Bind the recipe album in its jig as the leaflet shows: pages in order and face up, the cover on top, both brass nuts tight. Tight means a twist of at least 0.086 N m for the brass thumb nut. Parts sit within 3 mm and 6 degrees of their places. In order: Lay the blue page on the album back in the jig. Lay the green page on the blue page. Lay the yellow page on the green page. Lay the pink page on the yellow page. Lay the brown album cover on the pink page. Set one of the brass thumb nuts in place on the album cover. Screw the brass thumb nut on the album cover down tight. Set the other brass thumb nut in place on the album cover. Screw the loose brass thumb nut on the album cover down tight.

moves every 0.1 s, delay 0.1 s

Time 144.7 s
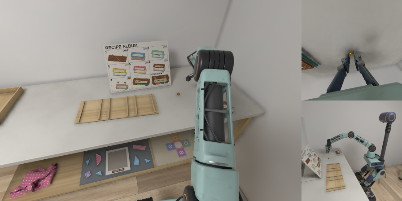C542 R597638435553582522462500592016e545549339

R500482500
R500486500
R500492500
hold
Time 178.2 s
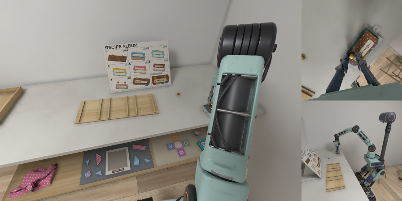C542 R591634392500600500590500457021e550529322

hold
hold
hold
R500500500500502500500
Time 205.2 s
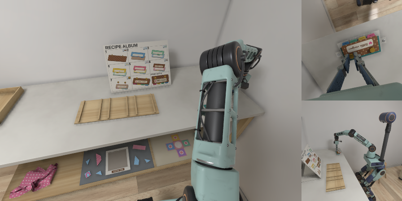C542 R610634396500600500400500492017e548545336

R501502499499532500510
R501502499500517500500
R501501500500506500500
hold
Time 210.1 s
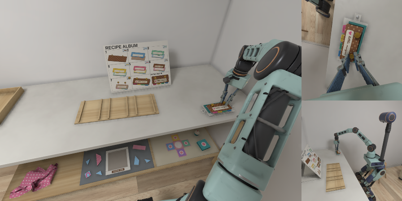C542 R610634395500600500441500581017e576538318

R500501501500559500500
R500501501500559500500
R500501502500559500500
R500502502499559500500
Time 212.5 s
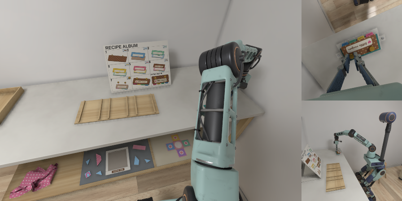C542 R610634396499600500401499489017e549545336

R502503500500534499510
R502503500500518500500
hold
hold
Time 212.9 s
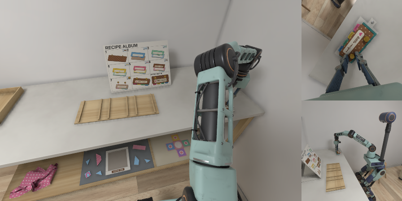C542 R610634396500600500409499542027e546547337

R500500499500496499500
R500500499500475499500
R499500500500453500500
R500499500500443500500e508495495
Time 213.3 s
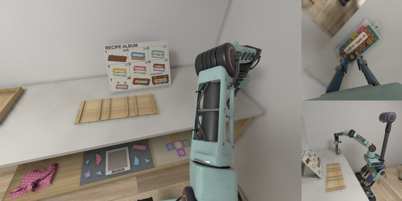C542 R610634396500600500401500517027e547546337

R500499500500441500500
R500499500500441500500
R500500500501440500500
R500500500501440500500
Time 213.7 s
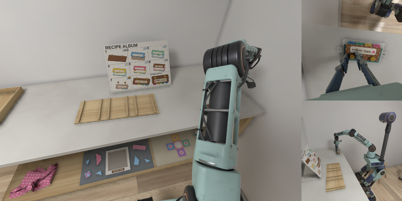C542 R610634396500600500417500444027e551543334

R500500500500441500500
R500500500500441500500
R500499500501441500500
R499499500501441500500
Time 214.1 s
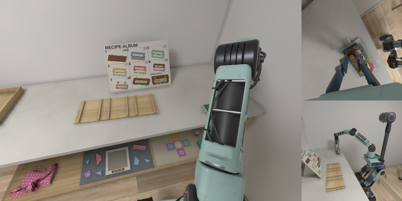C542 R610634396500600500493500400027e555540331

R499500500500441500500
R500500500500441499500
R500500499500441500500
R500500499500441500500
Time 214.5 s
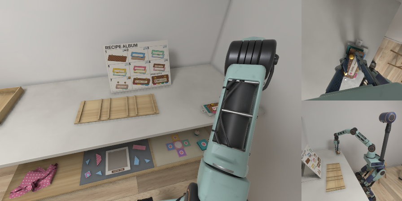C542 R610634396500600500580500440027e560538328

R500500500501441500500
R500500500501441500500
R500500500500440500500e508500496
R500500500500441500500
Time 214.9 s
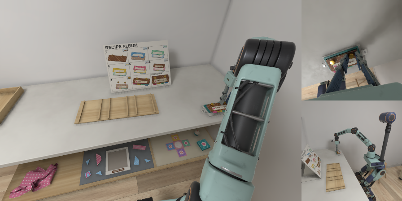C542 R610634395500600500597500525027e565537324

R500500500500441499500
R501499500501441499500
R500499500500441500500
R500500499500441500500
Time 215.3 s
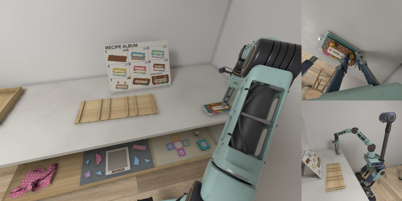C542 R610634396500600500541500591027e569537322

R500501500500441500500
R500500500501441500500
R500500500501444500500
R500499500500465500500
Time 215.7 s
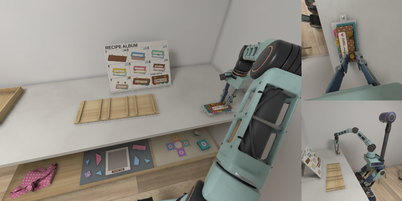C542 R610634395500600500465500594027e574538319

hold
R499501500500499500500
hold
hold
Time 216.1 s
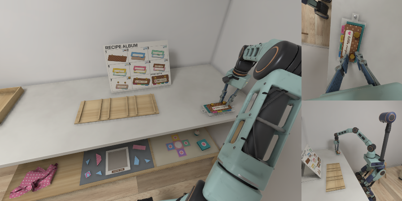C542 R610634395500600500438500578027e576538318

R500500500500500500485
hold
hold
hold
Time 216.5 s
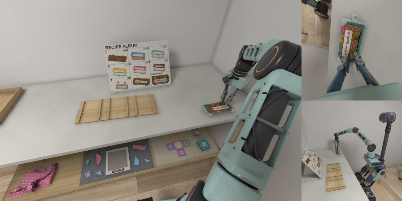C542 R610634395500600500438500578017e576538318

hold
R501500500500500500492
R500500500500504500500
R500500500500524500500
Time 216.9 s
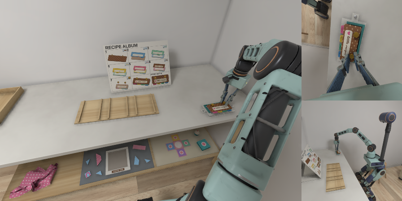C542 R610634395500600500438500579017e576538318

R500500501500546500500
R500500501500555500500
R500500501500556500500
R500500501499557500500
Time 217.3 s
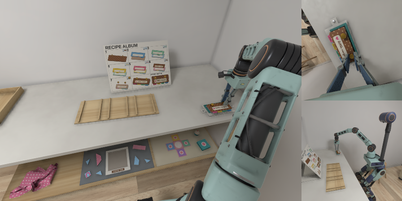C542 R610634395500600500500500600017e573537320

R501500501499557501500
R501501501500558500500
R501501501500557500500
R501501501499557500500
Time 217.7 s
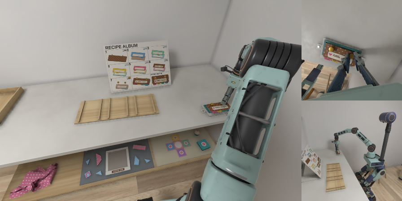C542 R610634396500600500569500572017e568537323

R501501501499557500500
R501501501500557500500
R501501501500557500500
R501501501500557500500
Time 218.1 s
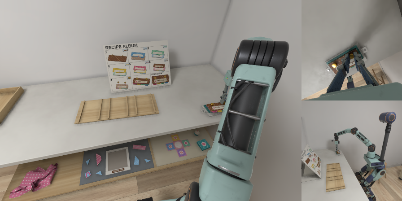C542 R610634396500600500600500494017e563538326

R501502501499557500500
R502502500499557500500
R502502500500556500500
R502502500500557499500
